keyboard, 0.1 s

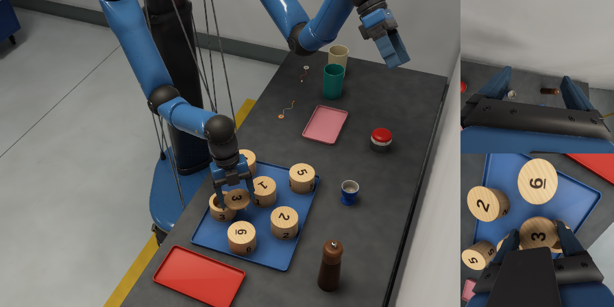R -49 1049 858, 14 97 -20, -97 9 -22, 74. L 348 696 962, 39 66 -64, -47 -45 -76, 94. Camera 1146, -5 71 70, 100 6 0

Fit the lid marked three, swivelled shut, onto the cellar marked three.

R> a15 w4 i2 e3 j2 x11
